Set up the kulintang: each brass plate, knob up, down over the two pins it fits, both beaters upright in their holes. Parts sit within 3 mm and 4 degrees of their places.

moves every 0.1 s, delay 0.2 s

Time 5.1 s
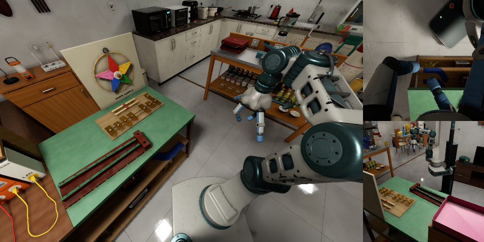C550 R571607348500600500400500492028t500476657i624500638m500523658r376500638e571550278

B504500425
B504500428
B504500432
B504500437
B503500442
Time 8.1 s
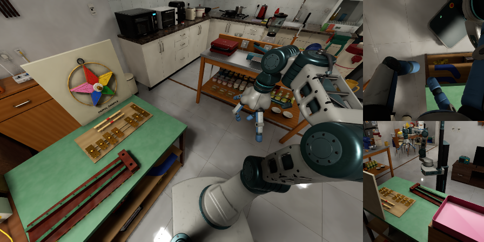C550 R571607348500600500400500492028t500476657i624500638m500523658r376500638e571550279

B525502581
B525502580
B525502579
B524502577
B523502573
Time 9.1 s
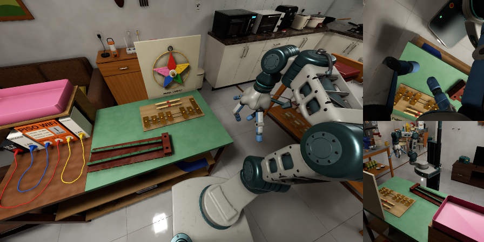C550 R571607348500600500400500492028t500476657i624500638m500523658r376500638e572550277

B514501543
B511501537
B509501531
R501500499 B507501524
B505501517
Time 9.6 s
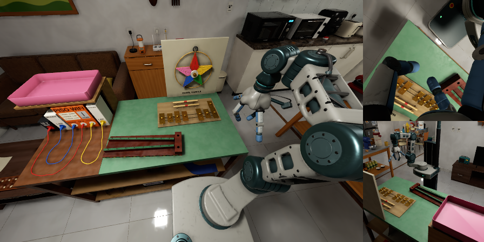C550 R571607348500600500400500492028t500476657i624500638m500523658r376500638e571550279

R501500499 B502501509
hold
hold
hold
hold
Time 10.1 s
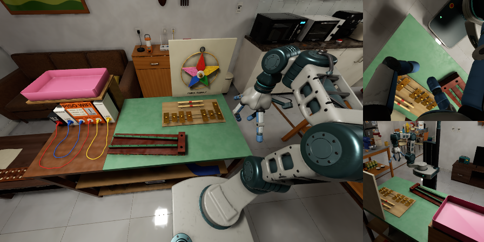C550 R571607348500600500400500492028t500476657i624500638m500523658r376500638e571550279

R500503506e482503503 B500500500
R499507511e462507508
R495510515e449508513
R495510515e452506516
R495509515e471501516
R495509516e490498515
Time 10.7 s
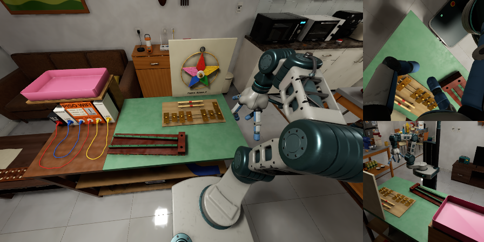C550 R571611353499600500400499492028t500476657i624500638m500523658r376500638e554553284

R497515523
R495524534
R492530542
R492532544
R492532544
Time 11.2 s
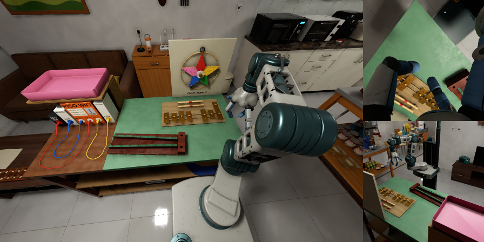C550 R568620366500600499400500492028t500476657i624500638m500523658r376500638e553550299

R492531544
R492531545
R493532545
R493532544
R492532544
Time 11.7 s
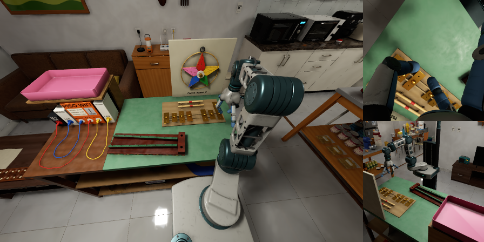C550 R564637390500600499400500492028t500476657i624500638m500523658r376500638e554552325

R492531544
R492532544
R493531540
R495529532
R497526521
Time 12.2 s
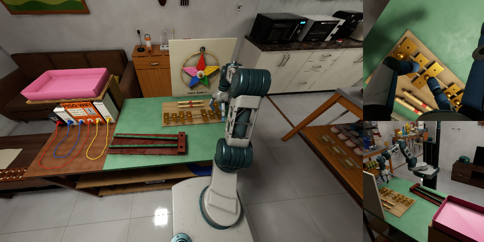C550 R560654413500600499400500492028t500476657i624500638m500523658r376500638e553563349

R498522510
R499515503501499500500
R500507500
hold
hold
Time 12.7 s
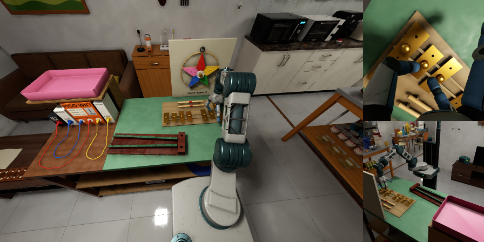C550 R559665420500600499400500491028t500476657i624500638m500523658r376500638e552569356

hold
R500506499
R499513499
R499516499
R499516499500499500500
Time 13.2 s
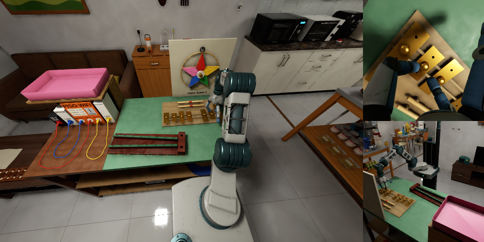C550 R559668420500600500400500491028t500476657i624500638m500523658r376500638e553570357

R500515499
R500512500
R500507500
hold
Rm500501500
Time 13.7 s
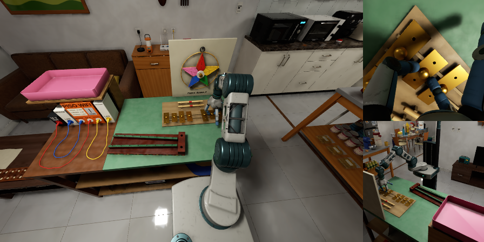C550 R558675420500600500400500490028t500476657i624500638m500523657r376500638e553572359

hold
Rt500504500m500496500
hold
Rt500505500
Rt500505500m500495500
Rt500502499m500497499
R500502500500500500500t500506497i496500504m500490495r504500504
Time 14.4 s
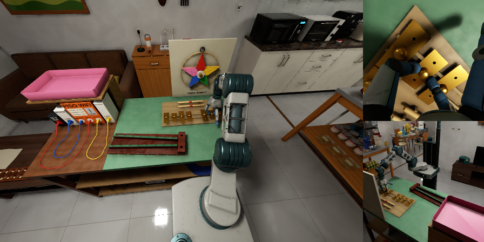C550 R558674420500600500400500490022t500480658i624500638m500521658r376500638e553572359

Rt500510494i493500506m500483491r507500506
Rt500512494m500481490
Ri493500505r507500505
Ri493500505r507500505
R501501500i493500505r507500505
R501500500i493500505r507500505
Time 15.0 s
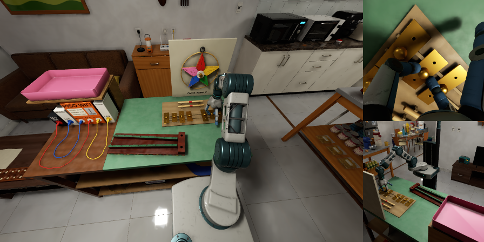C550 R558674420500600500400500490022t500479657i617500644m500520657r383500644e553572359

R500498500i493500505r507500505
R500490499i493500504r507500504
R499481499i493500504r507500504
R495475496i494500503r506500503
R487473492i494500503r506500503
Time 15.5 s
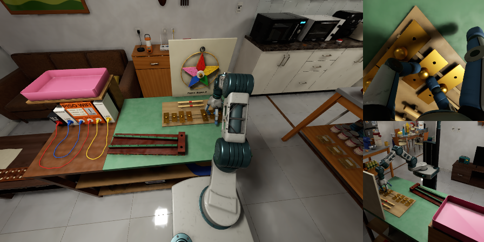C550 R558672420500600500400500490022t500479657i605500652m500520657r395500652e553570357

R473481484500501500500
R461491475500502500500i496500502r504500502
R455497471
R455498471499501500500
R455499471499501500500
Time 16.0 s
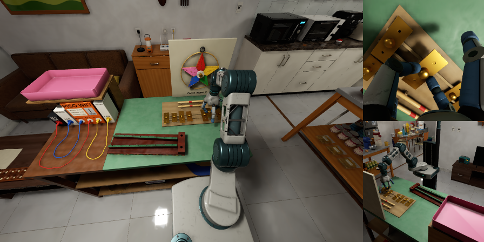C550 R548663413500600501400500492022t500479657i599500655m500520657r401500655e547563350

R454499471500502500500
R454498470
R455498471499501501500
R455498471499501501500
R455498471499502500500
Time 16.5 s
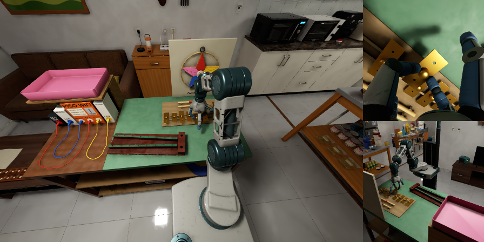C550 R523662397501600501400501494022t500479657i598500656m500520657r402500656e535556339

R454498470
R455498471499501500500
R455498471500501500500
R455499471500502500500
R454498471
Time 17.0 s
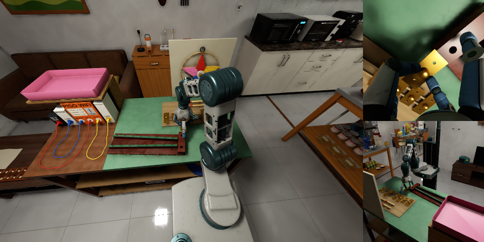C550 R497661380500600500400500497022t500479657i598500656m500520657r402500656e522553328

R455498471499501501500
R455498471499501501500
R456498471
R459498474500501500500
R464499477
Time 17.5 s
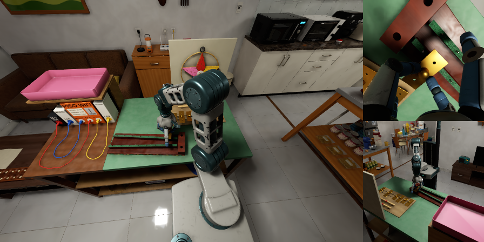C550 R472661364500600500400500500022t500479657i598500656m500520657r402500656e511552322

R475501484500501500500
R486503490
R494502496
hold
R500499500500500501500
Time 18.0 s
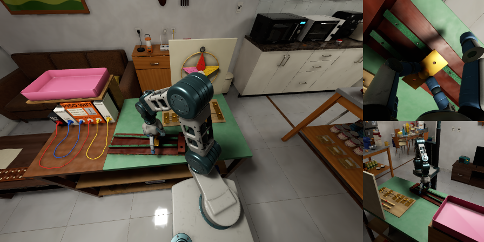C550 R458661355501600500400501502022t500479657i598500656m500520657r402500656e504553320

hold
hold
R500503500
R500506500
R500507500
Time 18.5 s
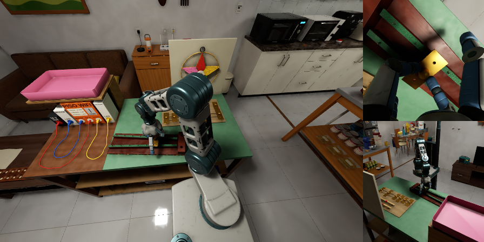C550 R458661355500600500400500502022t500479657i598500656m500520657r402500656e503553320

R500508500
R500510500
R500509500
R500505499
hold
